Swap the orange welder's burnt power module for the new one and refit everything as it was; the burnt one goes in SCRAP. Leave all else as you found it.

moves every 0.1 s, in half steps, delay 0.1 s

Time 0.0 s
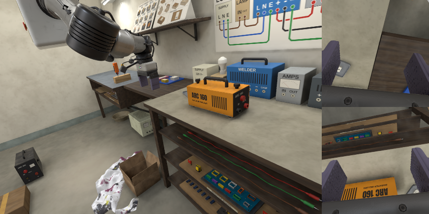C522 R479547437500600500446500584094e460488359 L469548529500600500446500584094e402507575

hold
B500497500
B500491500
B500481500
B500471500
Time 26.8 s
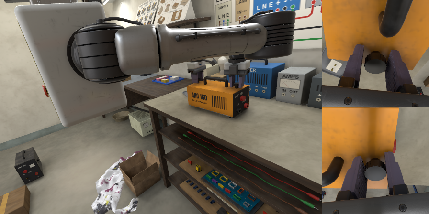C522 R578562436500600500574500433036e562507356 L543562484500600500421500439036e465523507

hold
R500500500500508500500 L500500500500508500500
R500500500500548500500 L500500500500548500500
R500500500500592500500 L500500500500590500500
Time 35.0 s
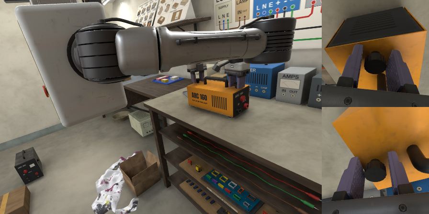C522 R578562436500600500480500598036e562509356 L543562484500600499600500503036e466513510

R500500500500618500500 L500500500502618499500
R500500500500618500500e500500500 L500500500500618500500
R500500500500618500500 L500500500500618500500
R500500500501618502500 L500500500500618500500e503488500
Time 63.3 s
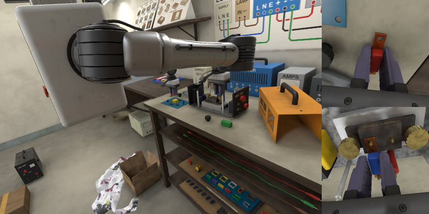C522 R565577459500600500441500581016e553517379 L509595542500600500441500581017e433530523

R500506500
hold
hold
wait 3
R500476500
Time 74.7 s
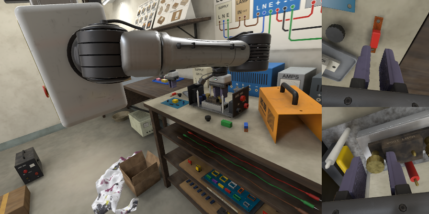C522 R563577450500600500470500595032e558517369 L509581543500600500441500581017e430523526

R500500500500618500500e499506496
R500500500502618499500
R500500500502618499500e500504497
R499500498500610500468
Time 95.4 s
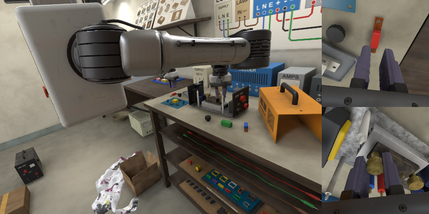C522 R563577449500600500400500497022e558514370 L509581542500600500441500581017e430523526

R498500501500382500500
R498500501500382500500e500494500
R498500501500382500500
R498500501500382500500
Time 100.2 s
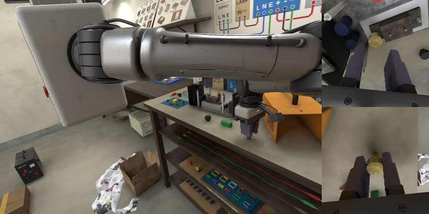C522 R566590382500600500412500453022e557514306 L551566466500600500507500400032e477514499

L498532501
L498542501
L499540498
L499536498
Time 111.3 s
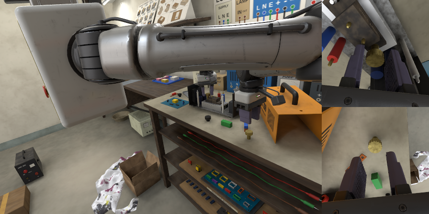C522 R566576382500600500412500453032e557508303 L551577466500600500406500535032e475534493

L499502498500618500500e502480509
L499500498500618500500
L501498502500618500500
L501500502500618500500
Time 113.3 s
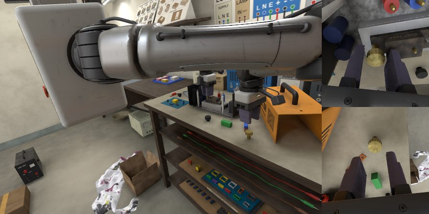C522 R566576382500600500412500453032e557508303 L551577466500600500519500402032e477520497

L500502500500504500500
L500500500
hold
L500500500500492500500
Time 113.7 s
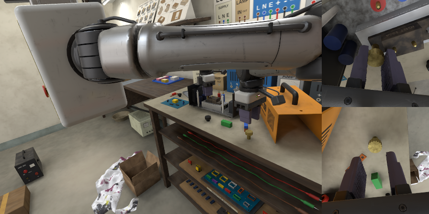C522 R566576382500600500412500453032e557508304 L551577466500600500507500400022e477520497

L500500500500452500500
L500500500500408500500
L498500501500388500500
L498500501500384500500e498504501
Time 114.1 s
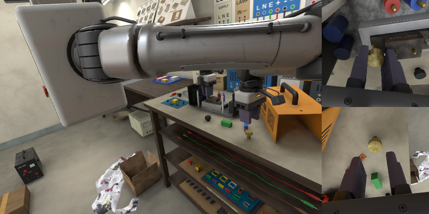C522 R566576382500600500412500453032e557508304 L551577466500600500549500413022e476522497

L498500501500382500500
L498500501500382500500
L500500500500382500500
L498500501500382500500
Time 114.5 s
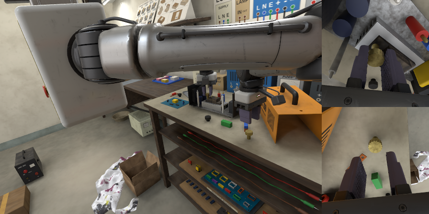C522 R566576382500600500412500453032e557508303 L551577466500600500598500480022e476524497

L498500501500382500500e499510498
L498500501500382500500
L498500501500382500500
L498500501500382500500
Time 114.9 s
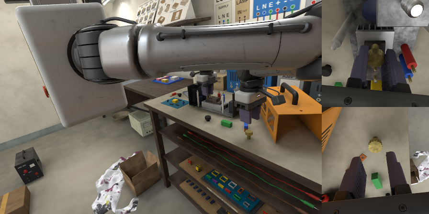C522 R566576382500600500412500453032e557508303 L551577466500600500579500561022e476526496

L498500501500384500500e498512497
L498500501500382500500
L498500501500382500500
L498500501500382500500
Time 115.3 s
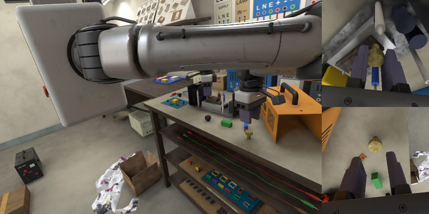C522 R566576382500600500412500453032e557508303 L551577466500600500506500600022e475530495

L498500501500382500500e498514497
L498500501500382500500
L498500501500382500500
L498500501500382500500
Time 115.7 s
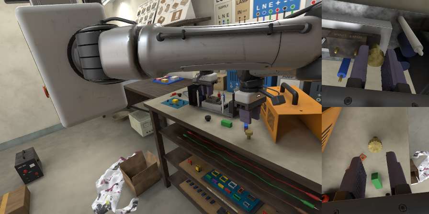C522 R566576382500600500412500453032e557508303 L551577466500600500436500577022e475532494

L498500501500382500500e497516492
L498500501500382500500
L498500501500384500500
L498500501500390500510
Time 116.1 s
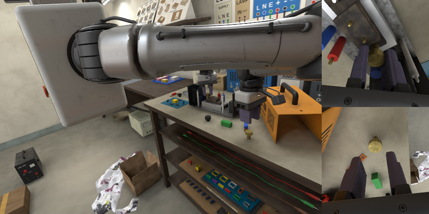C522 R566576382500600500412500453032e557508304 L551577466500600500400500491022e474538492

L498500501500430500500
L498500501500474500500
hold
hold
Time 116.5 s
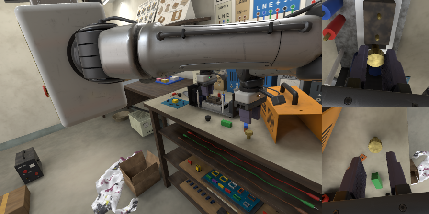C522 R566576382500600500412500453032e557508304 L551577466500600500413500451032e474540491

hold
L502500499500508500500
L502502499500548500500e503484508
L500502500500590500500
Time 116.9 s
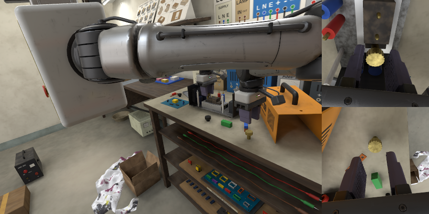C522 R566576382500600500412500453032e557508304 L551577466500600500410500456032e474538491

L500500503500612500500
L500500500500618500500
L499500498500618500500
L500498497500618500500e503476510
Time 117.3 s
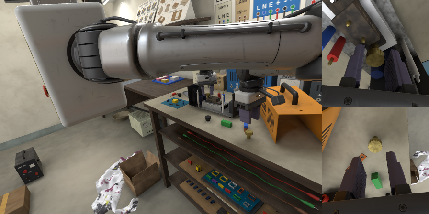C522 R566576382500600500412500453032e557508304 L551577466500600500406500535033e474534493

L499502498500616500500
L501500502500616500500
L501500502500618500500
L500498500500618500500e503478508
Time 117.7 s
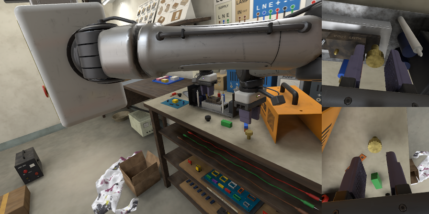C522 R566576382500600500412500453032e557508304 L551577466500600500465500594032e475531495

L499500498500618500500
L500500500500618500500
L500500500500618500500
L500500500500618500500
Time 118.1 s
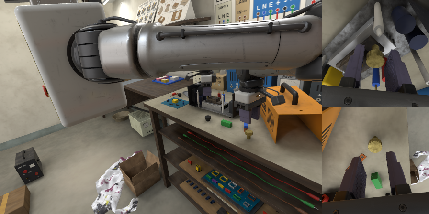C522 R566576382500600500412500453032e557508304 L551577466500600500549500587032e475527496

L500500500500616500500e504482505
L500498500502616499500
L500498500502618499500
L500500500500618500500
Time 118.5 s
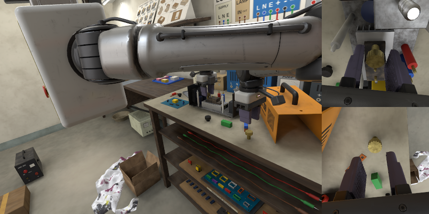C522 R566576382500600500412500453032e557508303 L551577466500600500598500521032e476524497

L500500500500618500500
L500500500500618500500e504484502
L500500500500618500500
L500500500500616500500
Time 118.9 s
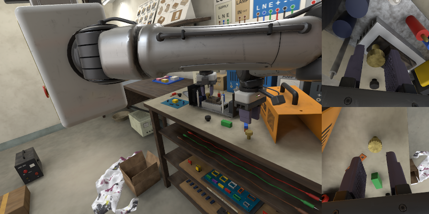C522 R566576382500600500412500453032e557508303 L551577466500600500579500439032e476521497

L500500500500618500500
L500500500500610500468
L500500500500570500500
L500500500
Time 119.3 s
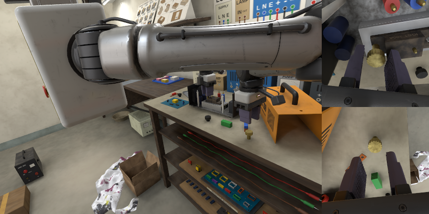C522 R566576382500600500412500453032e557508303 L551577466500600500512500401032e477520497

L500500500500504500500e504490499
Le504490499
hold
hold
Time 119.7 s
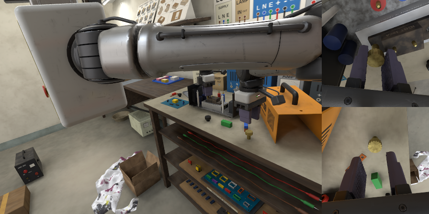C522 R566576382500600500412500453032e557508303 L551577466500600500507500400022e477519497

hold
L501498502502452499500
L501498502502404499500
L501498502500384500500
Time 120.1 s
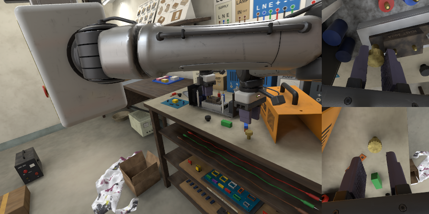C522 R566576382500600500412500453032e557508303 L551577466500600500530500404022e477520497

L501500502500384500500
L501500502500384500500e499508498
L501500502500382500500
L500500503500382500500
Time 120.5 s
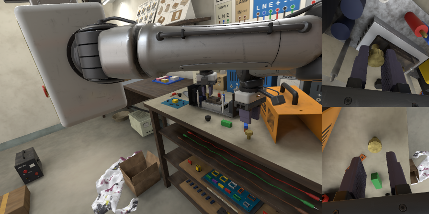C522 R566576382500600500412500453032e557508303 L551577466500600500595500469022e476523497

L500500503500382500500
L500500503500382500500e497508500
L500500503500382500500
L498500501500382500500
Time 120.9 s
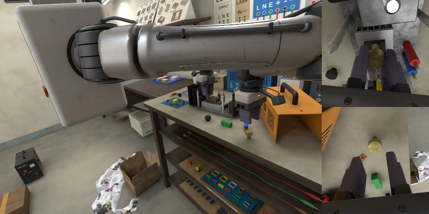C522 R566576382500600500412500453032e557508303 L551577466500600500586500552022e476525496

L498500501500382500500
L498500501500382500500
L498500501500382500500e499508498
L498500501500382500500
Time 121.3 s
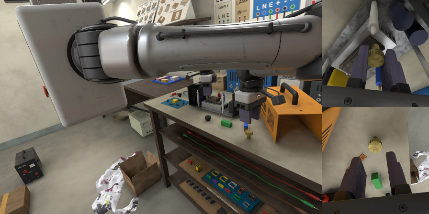C522 R566576382500600500412500453032e557508304 L552577466500600500517500599022e475528496

L498500501500382500500
L498500501500382500500
L498500501500382500500
L497500500500382500500
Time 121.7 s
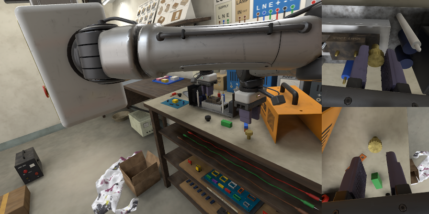C522 R566576382500600500412500453032e557508303 L551577466500600500436500577022e475532494

L497500500500382500500e498514494
L497500500500382500500
L497500500500382500500
L499500498500384500500
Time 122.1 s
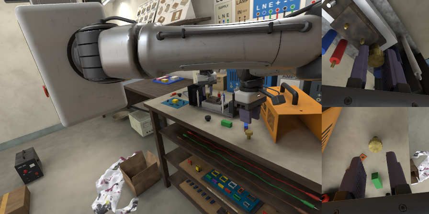C522 R566576382500600500412500453032e557508303 L551577466500600501400500501022e474536493

L499500498500392500510e498516491
L500500500499430498500
L500500500499472498500
hold
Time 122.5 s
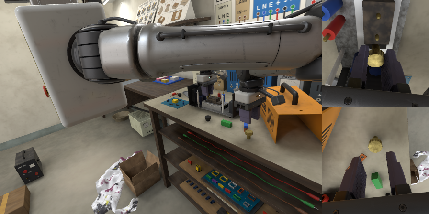C522 R566576382500600500412500453032e557508304 L551577466500600500413500451026e474538491

hold
hold
L500500500500508500500
L500500500500548500500
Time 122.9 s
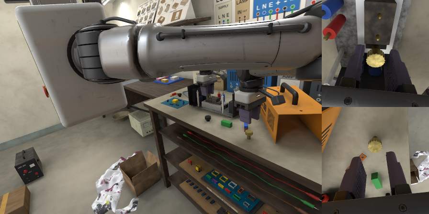C522 R566576382500600500412500453032e557508303 L551577466500600500412500453032e474538491

L500500500500592500500
L500500500500614500500
L500500500500618500500
L500500500500618500500e503476510
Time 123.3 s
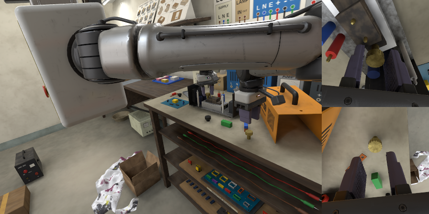C522 R566576382500600500412500453032e557508303 L551577466500600500403500525032e474535493

L500500500500618500500
L500500500501616502500
L500500500500618500500
L500500500500618500500e503480508
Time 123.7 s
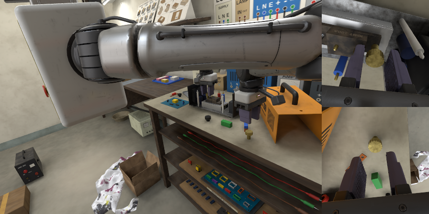C522 R566576382500600500412500453032e557508304 L551577466500600500455500590032e475531495

L500500500500618500500
L500498500500618500500
L500500500500618500500
L500500500500618500500e504480505
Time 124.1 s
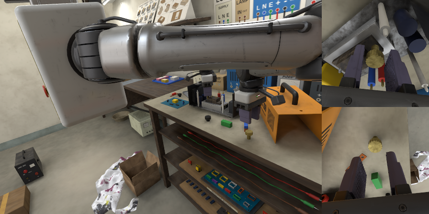C522 R566576382500600500412500453032e557508304 L551577466500600500539500592032e475528496

L500500500501616502500
L500498500500616500500
L500500500500618500500
L500500500500620500500
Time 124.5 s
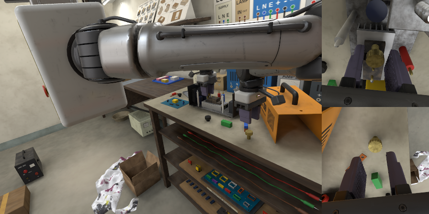C522 R566576382500600500412500453032e557508304 L551577466500600500595500531032e476524497

L500500500500618500500e502484503
L502498499500618500500
L500500500500618500500
L499500498500618500500
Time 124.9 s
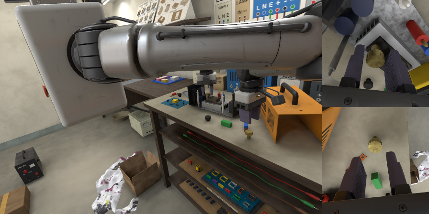C522 R566576382500600500412500453032e557508304 L551577466500600500591500458032e476522497

L500500500500618500500
L501500502500616500500e504484502
L500500500500610500468
L500498500500570500500
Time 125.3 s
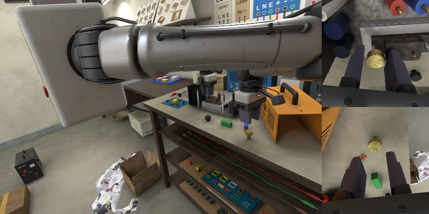C522 R566576382500600500412500453032e557508303 L551577466500600500518500402032e477519497

L500500500500526500500
hold
hold
hold
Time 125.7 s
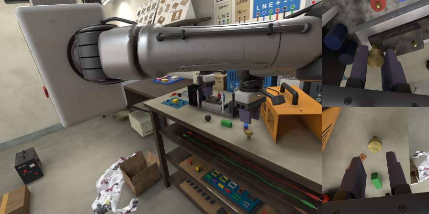C522 R566576382500600500412500453032e557508303 L551577466500600500507500400022e477519497

L500500500500492500500
L500500500500452500500
L500500500500410500500
L500500500500388500500
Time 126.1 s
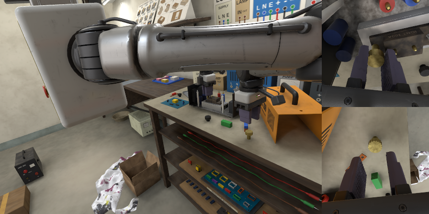C522 R566576382500600500412500453032e557508303 L551577466500600500539500408022e477520497

L500500500500382500500e497506500
L500500500500382500500
L500500500500382500500
L500500500500382500500
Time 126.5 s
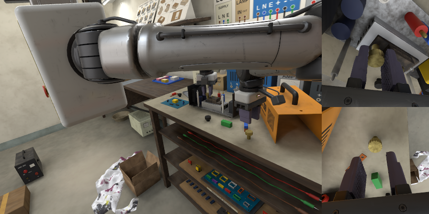C522 R566576382500600500412500453032e557508303 L551577466500600500595500469022e476523497

L498500501500382500500e497510500
L498500501500382500500
L498500501500382500500
L498500501500382500500
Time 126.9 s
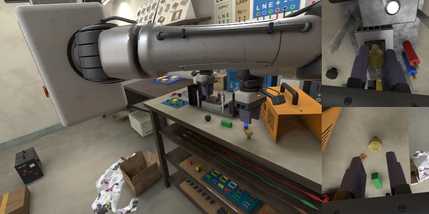C522 R566576382500600500412500453032e557508303 L551577466500600500585500552022e476525496

L498500501500382500500e499508498
L498500501500384500500
L498500501500382500500
L498500501500382500500
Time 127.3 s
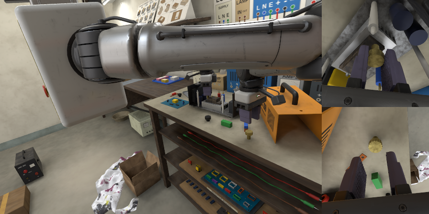C522 R566576382500600500412500453032e557508304 L551577466500600500516500599022e475528496

L498500501500382500500
L498500501500382500500e499512496
L498500501500382500500
L498500501500384500500
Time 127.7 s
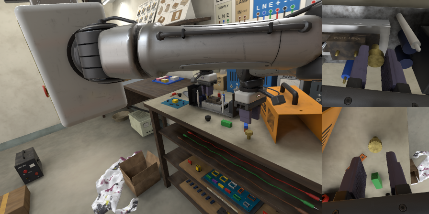C522 R566576382500600500412500453032e557508304 L551577466500600500444500583022e475531495

L498500501500382500500
L498500501500382500500e498516494
L500500500500382500500
L500500500500382500500
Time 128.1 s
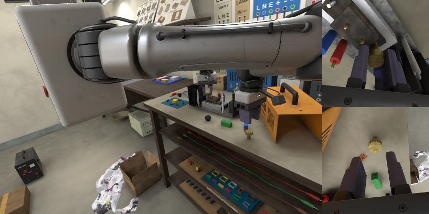C522 R566576382500600500412500453032e557508303 L551577466500600500400500502022e474535493

L500500500500390500500
L500496500500430500500
L500492500
hold
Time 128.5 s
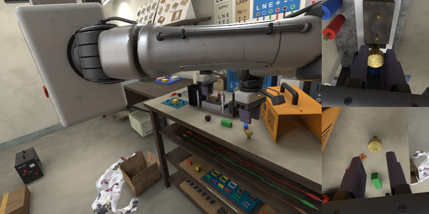C522 R566576382500600500412500453032e557508304 L551576466500600500413500451022e474538491

hold
hold
L500480500
L497458502e502476513
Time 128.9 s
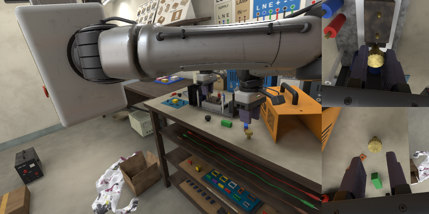C522 R566576382500600500412500453032e557508303 L551575466500600500413500451022e474538491

L489434513500510500500
L476424528500524500500
L456422548500542500500e465448563
L437430566500558500500e447422586
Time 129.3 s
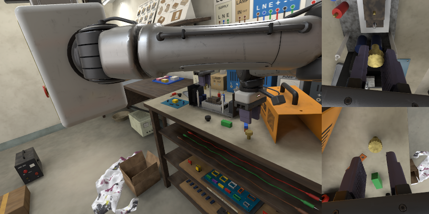C522 R566576382500600500412500453032e557508303 L546560471501600500406501467022e471529500

L425456580498570501500e425440587
L418486588498576501500e414470576
L417520586500578503500
L418538585501576502500
